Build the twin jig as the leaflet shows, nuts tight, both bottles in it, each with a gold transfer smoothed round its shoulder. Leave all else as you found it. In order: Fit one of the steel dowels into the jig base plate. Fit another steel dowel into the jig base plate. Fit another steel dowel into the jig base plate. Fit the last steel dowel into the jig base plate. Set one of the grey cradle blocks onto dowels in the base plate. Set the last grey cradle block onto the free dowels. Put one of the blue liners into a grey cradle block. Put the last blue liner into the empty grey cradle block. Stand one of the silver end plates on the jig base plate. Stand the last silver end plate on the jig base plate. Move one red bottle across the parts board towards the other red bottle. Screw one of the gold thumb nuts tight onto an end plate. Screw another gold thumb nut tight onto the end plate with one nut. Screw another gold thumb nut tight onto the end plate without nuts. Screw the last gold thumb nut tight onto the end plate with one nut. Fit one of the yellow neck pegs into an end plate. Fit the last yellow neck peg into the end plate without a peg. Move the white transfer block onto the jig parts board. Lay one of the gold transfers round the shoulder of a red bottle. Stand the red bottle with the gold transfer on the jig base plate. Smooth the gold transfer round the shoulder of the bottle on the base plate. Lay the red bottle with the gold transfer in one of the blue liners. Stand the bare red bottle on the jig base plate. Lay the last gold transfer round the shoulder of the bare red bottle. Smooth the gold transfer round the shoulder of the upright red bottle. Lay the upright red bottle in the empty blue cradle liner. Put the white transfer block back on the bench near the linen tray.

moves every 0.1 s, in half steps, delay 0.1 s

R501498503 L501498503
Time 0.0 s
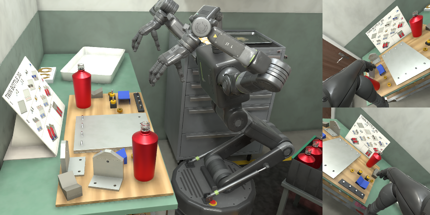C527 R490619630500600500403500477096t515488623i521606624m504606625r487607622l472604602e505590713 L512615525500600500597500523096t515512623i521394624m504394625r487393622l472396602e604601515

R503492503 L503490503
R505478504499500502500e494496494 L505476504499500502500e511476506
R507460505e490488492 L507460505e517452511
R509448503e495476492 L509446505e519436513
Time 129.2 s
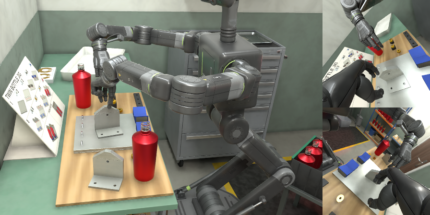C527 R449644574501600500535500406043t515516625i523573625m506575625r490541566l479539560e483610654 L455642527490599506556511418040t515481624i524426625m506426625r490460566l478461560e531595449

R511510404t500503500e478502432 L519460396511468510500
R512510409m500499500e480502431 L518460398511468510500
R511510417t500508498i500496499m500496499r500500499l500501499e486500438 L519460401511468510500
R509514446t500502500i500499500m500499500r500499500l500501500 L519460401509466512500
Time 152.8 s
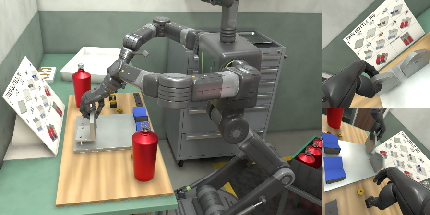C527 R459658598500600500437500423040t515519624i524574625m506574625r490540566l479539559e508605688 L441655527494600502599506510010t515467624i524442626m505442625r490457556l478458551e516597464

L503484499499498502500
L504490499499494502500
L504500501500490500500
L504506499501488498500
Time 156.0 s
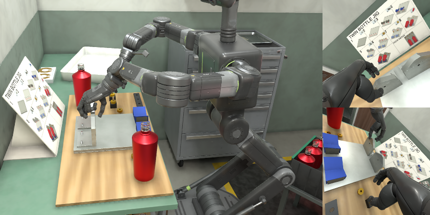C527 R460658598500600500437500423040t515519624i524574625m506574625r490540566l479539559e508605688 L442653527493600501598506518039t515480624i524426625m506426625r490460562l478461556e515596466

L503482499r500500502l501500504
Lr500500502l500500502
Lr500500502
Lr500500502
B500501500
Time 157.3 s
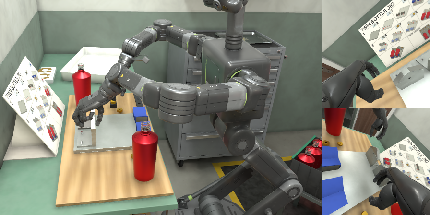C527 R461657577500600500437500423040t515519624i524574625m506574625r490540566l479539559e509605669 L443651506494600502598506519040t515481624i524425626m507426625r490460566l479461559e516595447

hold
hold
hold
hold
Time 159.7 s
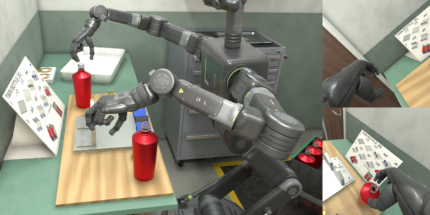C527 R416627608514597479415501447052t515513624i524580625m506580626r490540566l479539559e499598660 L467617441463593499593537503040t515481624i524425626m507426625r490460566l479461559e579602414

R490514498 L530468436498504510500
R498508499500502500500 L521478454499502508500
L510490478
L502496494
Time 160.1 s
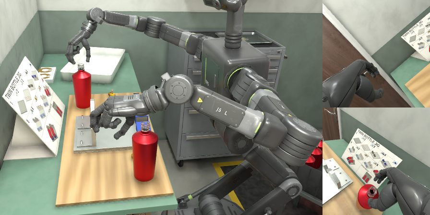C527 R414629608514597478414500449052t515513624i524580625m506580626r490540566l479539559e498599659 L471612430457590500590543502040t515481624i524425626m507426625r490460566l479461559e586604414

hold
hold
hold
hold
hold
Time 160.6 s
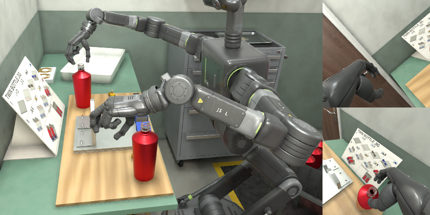C527 R414630608513597478414500449052t515513624i524580625m506580626r490540566l479539559e498599659 L471612430457590499590543502040t515481624i524425626m507426625r490460566l479461559e586604414

R501512503
R503526503497500501500
R503532503e505508508
R504524501
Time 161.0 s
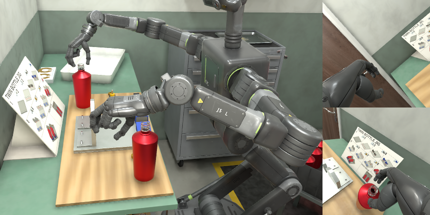C527 R414634608513597477414500449052t515513624i524580625m506580626r490540566l479539559e499601660 L471612430457590499590543502040t515481624i524425626m507426625r490460566l479461559e586604414

R502512501
R502504501
hold
hold
Rt500504500i500497500m500497500
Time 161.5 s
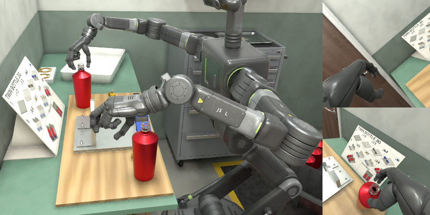C527 R414636608513596477414499449052t515513624i524580625m506580626r490540566l479539559e499601660 L471612430457590499590543502040t515481624i524425626m507426625r490460566l479461559e586604414

Rt500507500i500495500m500495500
Rm500495500
Rt500504500i500496500m500495500
Rt500504500i500496500m500495500
Ri500496500m500495500
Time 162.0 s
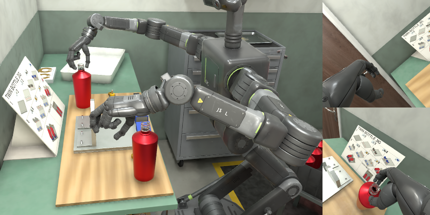C527 R414636608513596477414500449039t515520624i524574625m506574626r490540566l479539559e499601660 L471612430457590499590543502040t515481624i524425626m507426625r490460566l479461559e586604414

Rt500504500i500496500m500494500
Rt500504500i500496500m500495500
Rt500504500i500496500m500494500
Rt500504500i500496500m500494500
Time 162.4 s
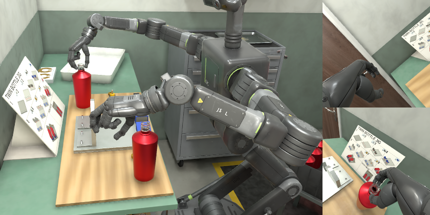C527 R414636608513596477414500449029t516524624i524569625m506567626r490540566l479539559e499601660 L471612430457590499590543502040t515481624i524425626m507426625r490460566l479461559e586604414

Rt499499500i500496501m500499500
Ri500496500m500500499
Rt500506499i500499500m500496499
Rt501515496i499497498m500492497r500500498l500500498
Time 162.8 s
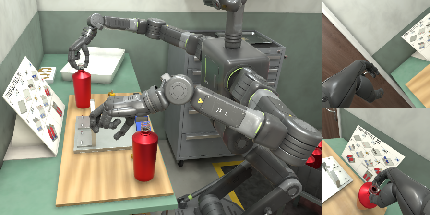C527 R414636608513596477414499449027t515524625i524566626m506566626r490540566l479539559e499601660 L471612430457590499590543502040t515481624i524425626m507426625r490460566l479461559e586604414

Rt502518496i499495498m499490497r500500497
Rt501516496i499494498r500500497l501500497
Ri499493498r500500497
Rr500500497l501501497
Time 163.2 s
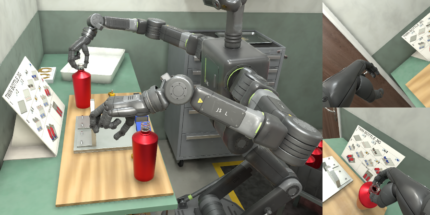C527 R414636608513596477414499449024t515527624i524566625m506565626r490540563l479539557e499601660 L471612430457590499590543502040t515481624i524425626m507426625r490460566l479461559e586604414

Rr500500497
hold
Rr500501497l500500498
R502494501
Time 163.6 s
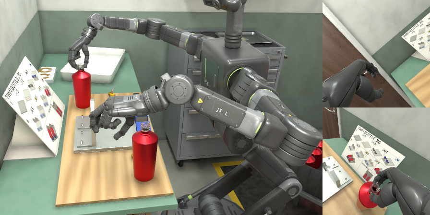C527 R414636608513596477414499449024t515527624i524566625m506565626r490540559l479540554e499601660 L471612430457590499590543502040t515481624i524425626m507426625r490460566l479461559e586604414

R502476501
R503456497r499501498l500501498
R507434475499502502500t502517495i499493498m500489496
R514420450500504500500t502519494i499491498m500488495
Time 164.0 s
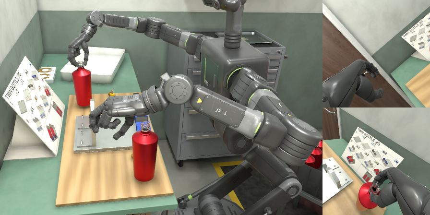C527 R414630606513596477414500449024t515527624i524566625m506565626r490542557l479541551e499599659 L471612431458591499591542502040t515481624i524425626m507426625r490460566l479461559e586604414

R518416426500506500500t502521493i499490497r500501499l500501499
R521418414500508500500e486454469
R522422410500506500500m500488495r500501499e485452465
R521422412499506502500e483454460
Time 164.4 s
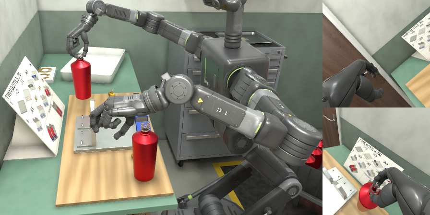C527 R418614589512597477412500453023t515527624i524565625m506565626r490542556l478542551e496590654 L471612430457590499590543502040t515481624i524425626m507426625r490460566l479461559e586604414

R521424412500506500500e483454453
R521424412500508500500
R523424415500506500500
R523424415499506502500
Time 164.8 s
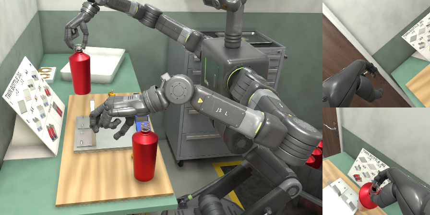C527 R422599570511597477409500458023t515527624i524565625m506565626r490543556l478542550e492581643 L471612430457591499590543502040t515481624i524425626m507426625r490460566l479461559e586604414

R523424415499506502500
R521422412498506499500e493448425
R521426412498508499500e497448420
R522436410500508500500e502454418
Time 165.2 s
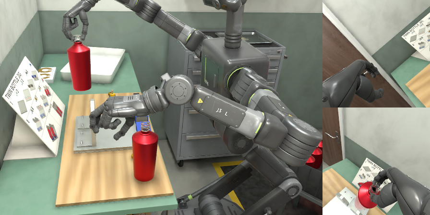C527 R426584551509596475407499462023t515527624i524565625m506565626r490543556l478542550e491570628 L471613430457591499590543502040t515481624i524425626m507426625r490460566l479461559e586604414

R525476409500508500500e498472429
R523516406500508500500e494492440
R522546410499506502500e490504452
R521562414499506502500e489512455
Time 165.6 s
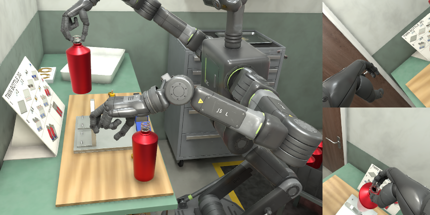C527 R431586531508597475405499467023t515527624i524565625m506565626r490543556l478542550e489567614 L471613430458591500591542502040t515481624i524425626m507426625r490460566l479461559e586604414

R522568416500506500500t503521494e490512452
R521568418498508499500e490512445
R521564418497508501500e492512440
R522566416499506502500e493518431
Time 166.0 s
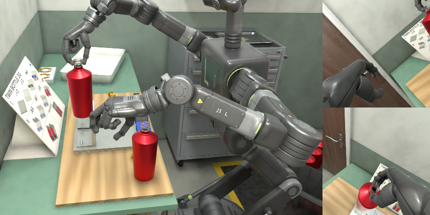C527 R435601512507596474404499473023t515526624i524565625m506564626r490543556l478542550e487570603 L471613430457590500590543502040t515481624i524425626m507426625r490460566l479461559e586604414

R522566416500506500500e495522426
R522566416500506500500e499524421
R520564416499506502500
R521566418499506502500e498550416
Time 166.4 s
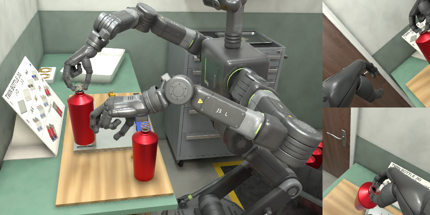C527 R439617493505597475403499476023t515527624i524565625m506564626r490543556l478542550e487575587 L471613430457591500590543502040t515481624i524425626m507426625r490460566l479461559e586604414

R520562420498508499500e498572418
R518560426498508499500e502574420
R514550450e507556441
R510534474e505534468
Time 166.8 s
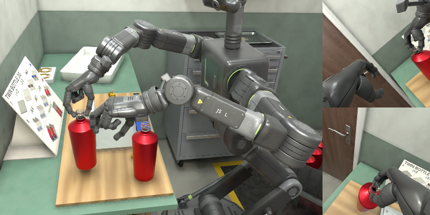C527 R442631477505597474402500481023t515526624i524565625m506564626r490543556l478542550e487589572 L471613430458591500591542502040t515481624i524425626m507426625r490460566l479461559e586605414

R504514495e503512486
R503508503e502506490
Re502500494
R503496503
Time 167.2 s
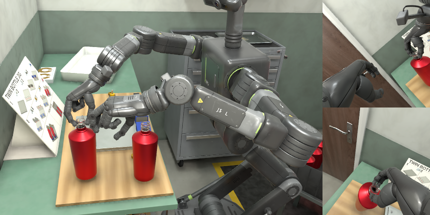C527 R442634476504596474402499481023t515526624i524565625m506564626r490543556l478542550e487591571 L471613430457591499590543502040t515481624i524425626m507426625r490460566l479461559e586604414

hold
hold
hold
hold
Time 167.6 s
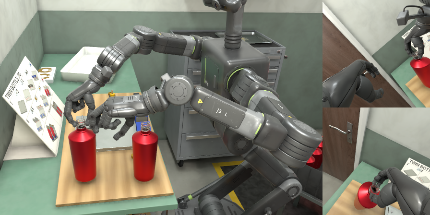C527 R443634476504596474402499481023t515526624i524565625m506564626r490543556l478542550e487591571 L471613430457590500590543502040t515481624i524425626m507426625r490460566l479461559e586604414

R502494505500502500500
hold
hold
hold
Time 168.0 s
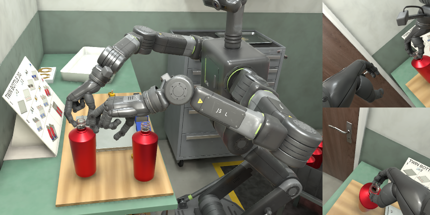C527 R443634476504597474402499482023t515526624i524565625m506564626r490543556l478542550e487591571 L471613430457590500590543502040t515481624i524425626m507426625r490460566l479461559e586604414

Rt504522493i498491497
hold
R502492505
hold
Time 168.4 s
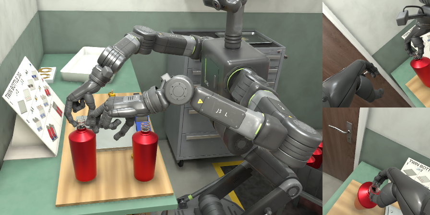C527 R443634476504597474402499482023t517526624i524565625m506564626r490543556l478542550e487591571 L471613430457590500590543502040t515481624i524425626m507426625r490460566l479461559e586604414

R502492505
Rt501522493
hold
R503496503
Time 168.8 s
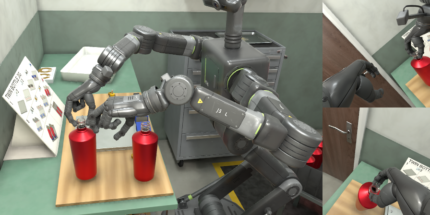C527 R443634476504597474402499482023t516526624i524565625m506564626r490543556l478542550e487591571 L471613430457590500590543502040t515481624i524425626m507426625r490460566l479461559e586604414

R502502505
R502506505
R501506504
R501502503
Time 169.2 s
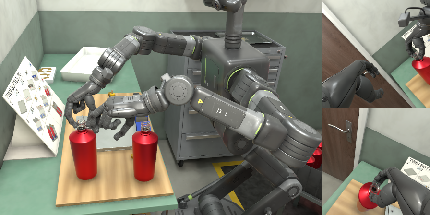C527 R443636477504597474402499482023t516526624i524565625m506564626r490543556l478542550e487592571 L471613430457590500590543502040t515481624i524425626m507426625r490460566l479461559e586604414

hold
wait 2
R502502501t500511497i499495499m500494498
R503500503t499500500i500500501m500499500
R503498503t500499500i500501500m500501500
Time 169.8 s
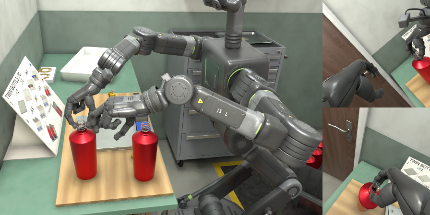C527 R443636476504596474402499482024t516526624i524565625m506564626r490543556l478542550e487592571 L471613430457590500590543502040t515481624i524425626m507426625r490460566l479461559e586604414

R501496503t500499500i500502500m500502500
R502482501t501499500i500503500m500503500
R502466501t501498500i500503500m500503500
R503458503t500493499i500509500m500511499r500500503l500499503
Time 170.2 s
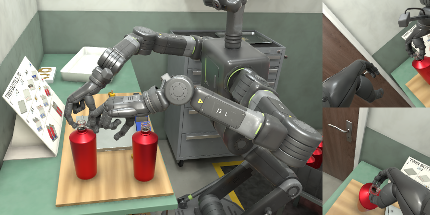C527 R443634476504596474402499482030t516523625i524568625m506567626r490543556l478542550e487591571 L471613430458591500591542502040t515481624i524425626m507426625r490460566l479461559e586604414

R502462505t499489499i500513500m500514499r500499503
R501476503t499492500i500509500m500511500r500498507l501498506
R501490503r500499504l500499503
Rm500501500
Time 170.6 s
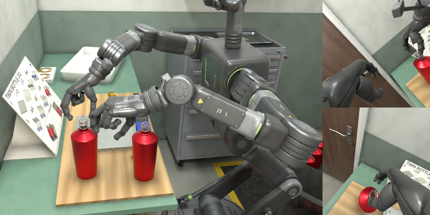C527 R443628476504596474402499482052t515513624i524580625m506580625r490541561l478540555e488589570 L471612430457590499590543502040t515481624i524425626m507426625r490460566l479461559e586604414

Rr500500502l500500502
hold
Rr500500502
R503496503r500500502l501500502 L501500503
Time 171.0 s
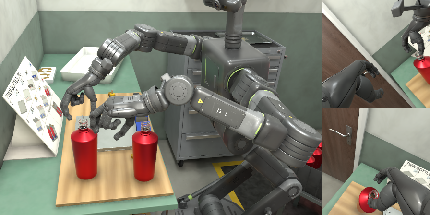C527 R443628476504596474402499482053t515513624i524580625m506581625r490541564l478540558e488589570 L471613430457590500590543502040t515481624i524425626m507426625r490460566l479461559e586604414

Re499508496 L501506503e498512499
R501494503 L501516503e497522497
R501496503r500499501e499516496 L501524503e496534499
Re498516495 L499528502e497540497
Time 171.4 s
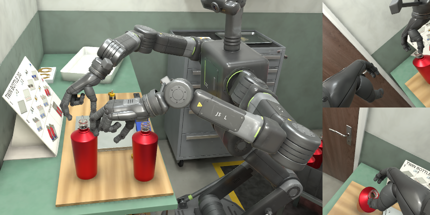C527 R443627476504596474402499482053t515513624i524580625m506581625r490541565l479540559e487591570 L471616430458591500591542502040t515481624i524425626m507426625r490460566l479461559e585608414

Rl500499500e495518496 L501534503501500498500e497544497
Re495520496 L501534503e497544497
Re496520494 L501534503e498546499
Re496522494 L503534503e499546497
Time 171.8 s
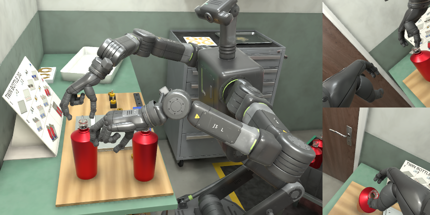C527 R443628477504596474402499482053t515513624i524580625m506581625r490540566l479539559e486595570 L471625430458591500591542502040t515481624i524425626m507426625r490460566l479461559e584618413

Re496522494 L503530503e499542497
R503498503e496520494 L503526503e501536498
Re498516493 L503518503e500530500
R501498503 L503508503499500502500e500522500
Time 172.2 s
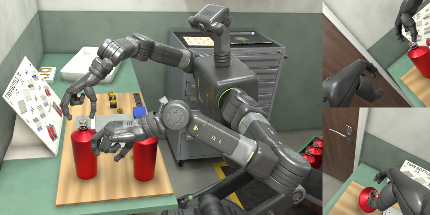C527 R443628477504596474402499482053t515513624i524580625m506581625r490540566l479539559e485599570 L471631430458591500591542502040t515481624i524425626m507426625r490460566l479461559e584626413

Le502512501
L503498503
hold
hold
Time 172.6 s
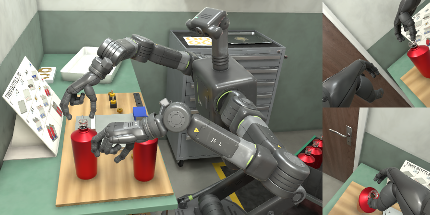C527 R443627476504596474402499482053t515513624i524580625m506581625r490540566l479539559e485599570 L471631430458591500591542502040t515481624i524425626m507426625r490460566l479461559e584627413

hold
R521496512502492501500t500502500i500498500m500498500
R546494521503486503500t500505500i500495500m500495500
R569492532504478506500t500505500e490472550
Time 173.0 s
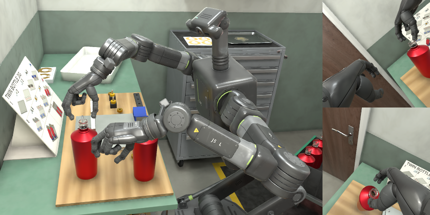C527 R447627478504597475403498477049t515515624i524578625m506578625r490540566l479539559e483599573 L471631430458591500591542502040t515481624i524425626m507426625r490460566l479461559e584627413

R587494540507472505500t500505500m500496500e495464556
R601496545509468503500t500505500i500498500e496470558
R603502546509466503500t500501500i500499500e494482551
R601506545509464505500t500505499i500497500m500497499e496486547
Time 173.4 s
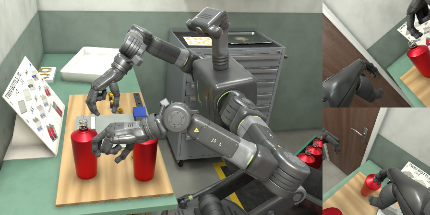C527 R467627487505598482410496456040t515520625i524574625m506575625r490540566l479539559e482592586 L471631430458591500591542502040t515481624i524425626m507426625r490460566l479461559e584627413

R592518544509464505500t500499500i500500501m501500500
R569550540511466506500i500501500
R542578532509468503500i500501500m500501501
R522600527509468503500
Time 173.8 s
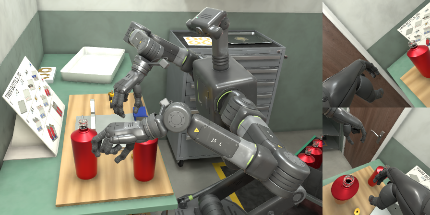C527 R481637495504599490424496435040t515520624i524574625m507574625r490540566l479539559e479595594 L471631430458591500591542502040t515481624i524425626m507426625r490460566l479461559e584627413

R512606526509470503500
R511606523507472505500
R511604523507472505500
R511602523507472505500
